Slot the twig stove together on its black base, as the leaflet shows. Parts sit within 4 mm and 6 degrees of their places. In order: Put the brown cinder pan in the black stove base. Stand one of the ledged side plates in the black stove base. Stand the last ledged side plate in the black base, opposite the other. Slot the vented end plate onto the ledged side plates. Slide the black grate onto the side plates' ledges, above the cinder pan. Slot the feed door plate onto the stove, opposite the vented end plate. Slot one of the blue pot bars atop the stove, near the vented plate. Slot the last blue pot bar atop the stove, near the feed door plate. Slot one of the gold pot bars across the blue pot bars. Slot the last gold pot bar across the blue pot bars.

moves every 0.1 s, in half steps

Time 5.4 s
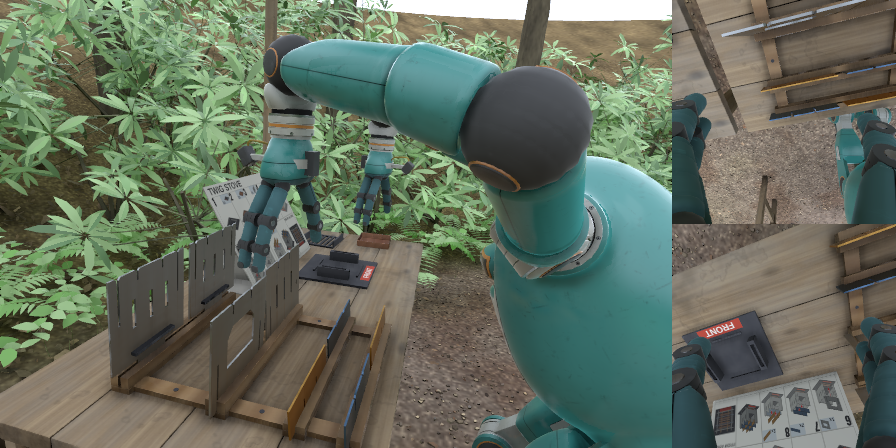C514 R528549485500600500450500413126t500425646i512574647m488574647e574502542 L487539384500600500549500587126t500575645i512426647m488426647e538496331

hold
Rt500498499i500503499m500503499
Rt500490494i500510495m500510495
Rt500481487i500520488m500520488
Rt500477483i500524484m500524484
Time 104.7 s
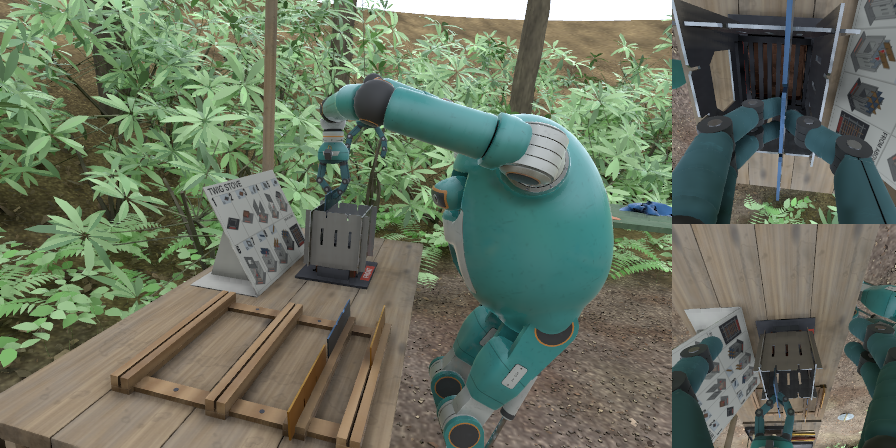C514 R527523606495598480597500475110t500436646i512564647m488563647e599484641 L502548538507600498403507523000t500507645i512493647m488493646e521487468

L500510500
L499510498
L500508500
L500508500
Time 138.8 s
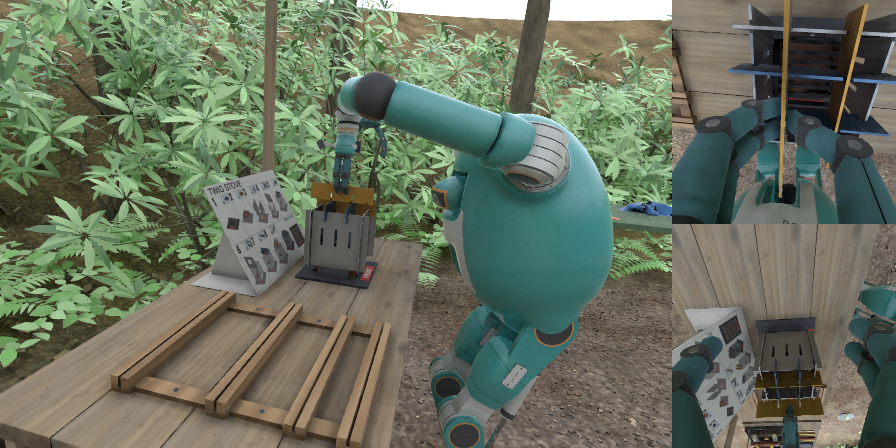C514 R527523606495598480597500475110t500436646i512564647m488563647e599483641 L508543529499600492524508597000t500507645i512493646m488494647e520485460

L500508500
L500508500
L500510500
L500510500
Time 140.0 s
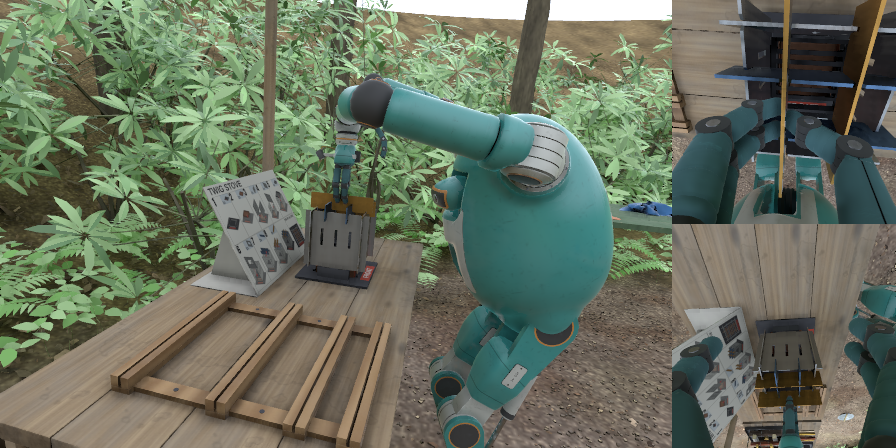C514 R527523606495598480597500475110t500436646i512564647m488563647e599483641 L508550529499600493524507597000t500507645i512493646m488494647e519489459

L500510500
L502510499
L502508499
L500510500
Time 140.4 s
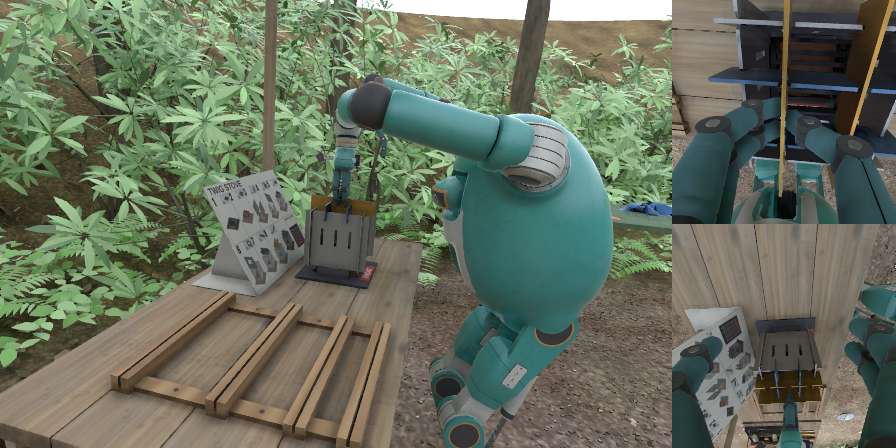C514 R527523606495598480597500475110t500436646i512564647m488563647e599483641 L508552529499600493524507597000t500507645i512493646m488494647e519490459

L500510500
L500510500
L500508500
L500506500
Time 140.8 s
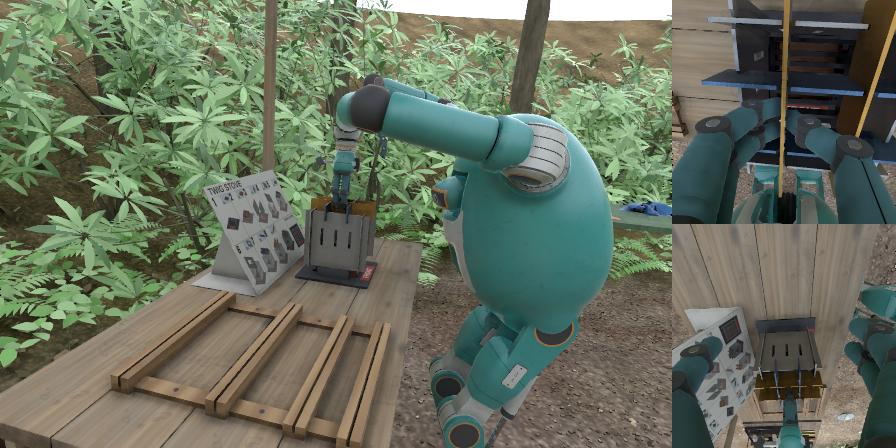C514 R527523606495598480597500475110t500436646i512564647m488563647e599483641 L508554529499600492524507597000t500507645i512493646m488494647e518491459

hold
L502500499
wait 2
L500502500t500488494i500510495m500511495
Lt500499500i500501500m500501500
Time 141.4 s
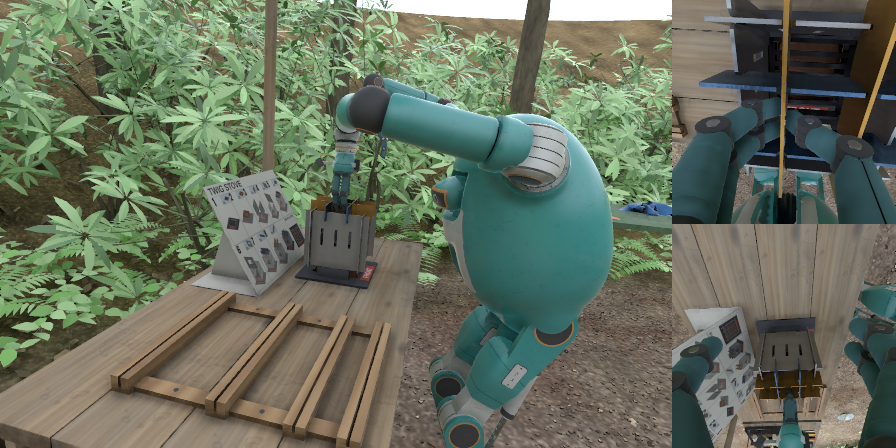C514 R527523606495598480597500475110t500436646i512564647m488563647e599483641 L508555529499600493524507597000t500508645i512493646m488493647e518491459

Lt500502500i500499500m500499500
L502496499t500503500i500497500m500497500
L500470497t500503499i500497499m500496499
L502440493t500507500i500492500m500491500
L509432470t500516500i500484501m500484500
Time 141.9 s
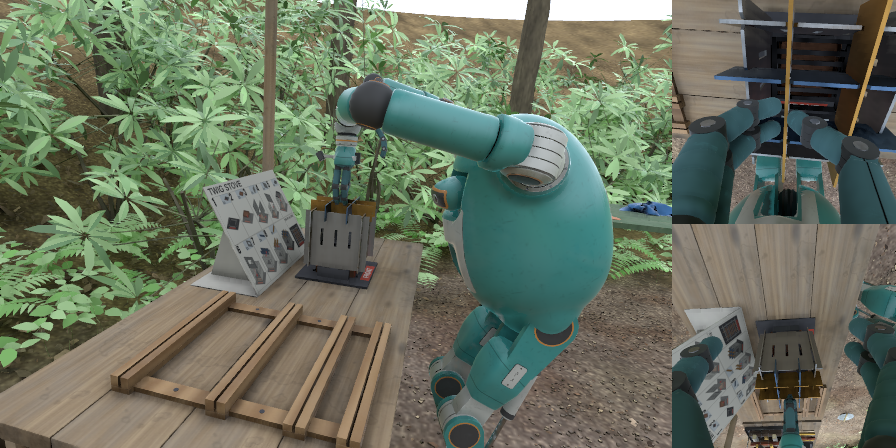C514 R527523606495598480597500475110t500436646i512564647m488563647e599483641 L508550529499600493524507597005t500511645i512490646m488490647e519488458

L517440445t500522500i500477501m500478500
L523458423t500522500i500478500m500478500
L524474412e509474413
L526482405
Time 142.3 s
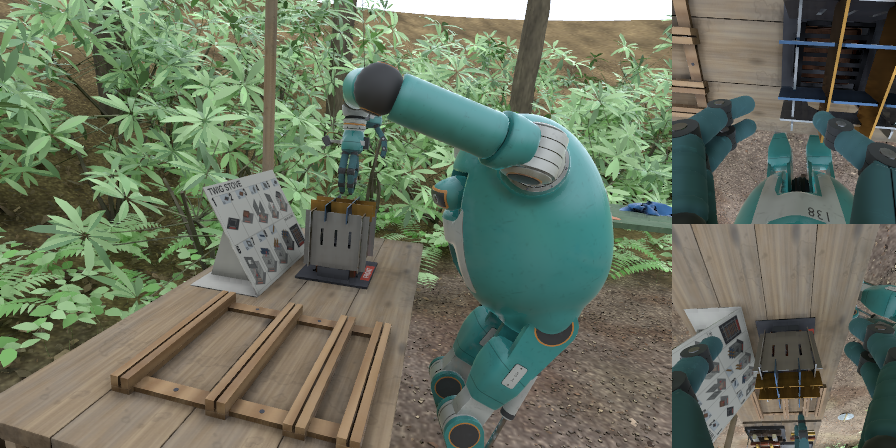C514 R527523606495598480597500475110t500436646i512564647m488563647e599483641 L513539513499600493524507597054t500536645i512465647m488465647e520481442

L527482406i500497500
L527482406
L527482406
L527478406
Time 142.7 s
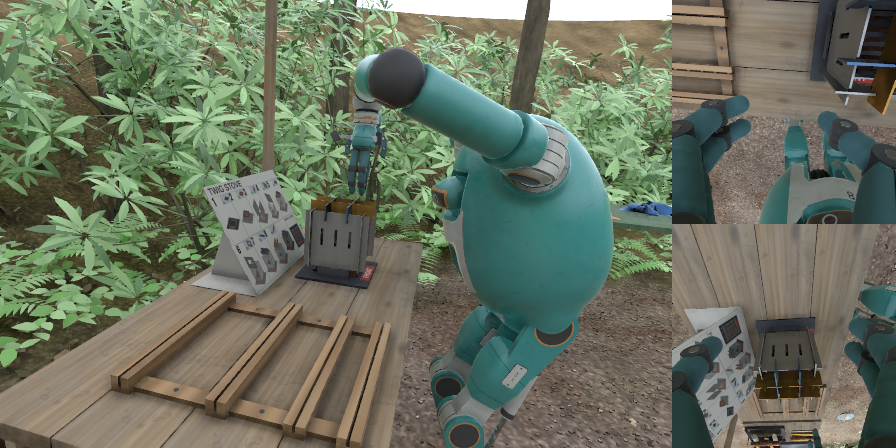C514 R527523606495598480597500475110t500436646i512564647m488563647e599483641 L519535492498600493524507597059t500539645i512462647m488462647e526479421

L527478412
L520496432
L513516459
L503516482
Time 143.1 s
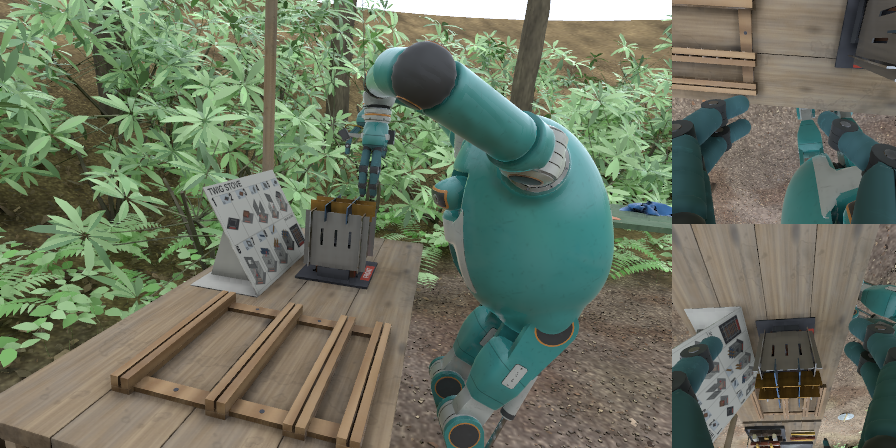C514 R527523606495598480597500475110t500436646i512564647m488563647e599483641 L523534477498600493524507597059t500539645i512462647m488462647e532480407

L499506496499500498500
hold
hold
hold
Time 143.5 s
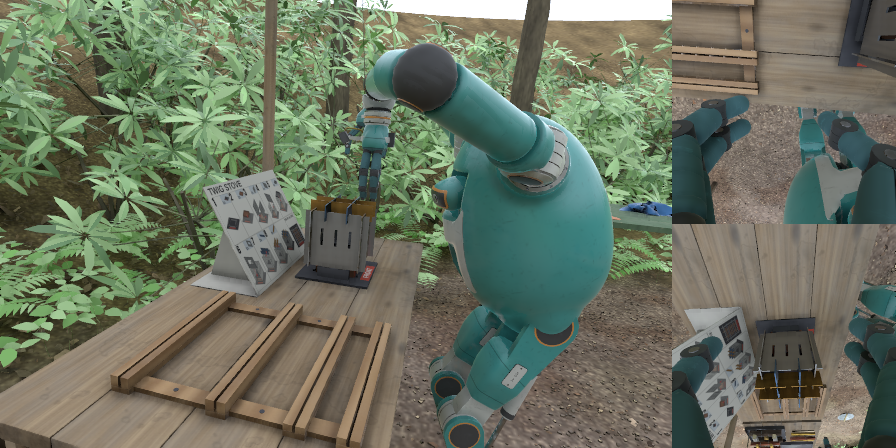C514 R527523606495598480597500475110t500436646i512564647m488563647e599483641 L523535476499600492524508597059t500539645i512462647m488462647e533480406

hold
hold
hold
hold
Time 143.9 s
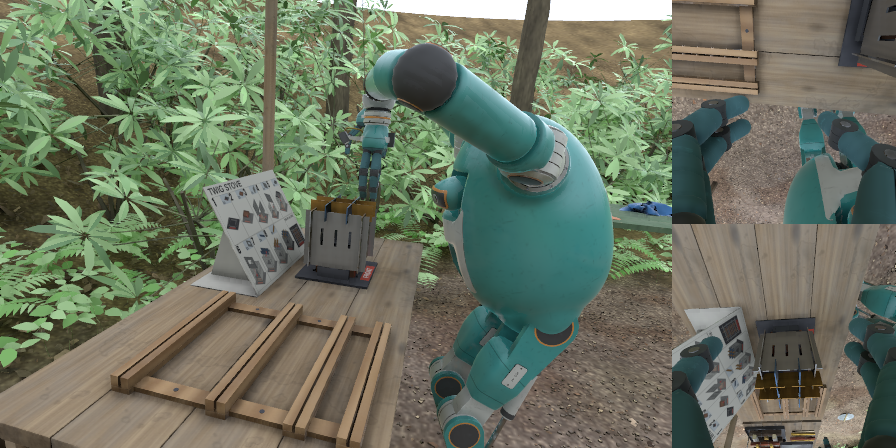C514 R527523606495598480597500475110t500436646i512564647m488563647e599483641 L523535476499600492524508597059t500539645i512462647m488462647e533480407

hold
hold
hold
hold
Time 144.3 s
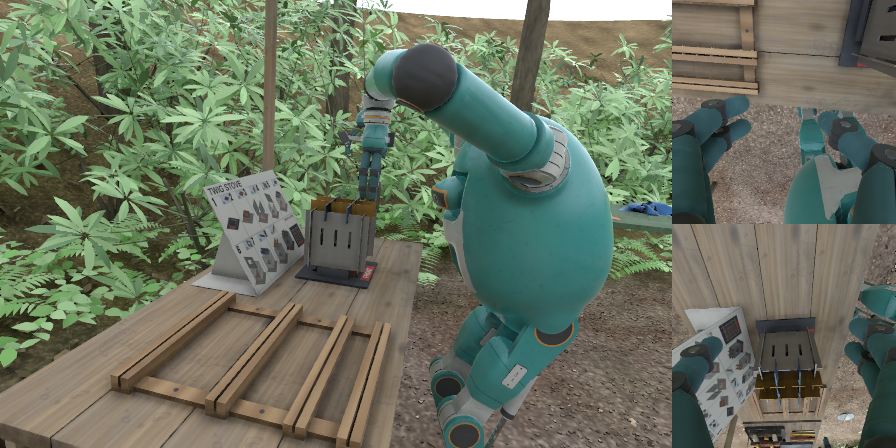C514 R527523606495598480597500475110t500436646i512564647m488563647e599483641 L523535476499600492524508597059t500539645i512462647m488462647e532480407

done
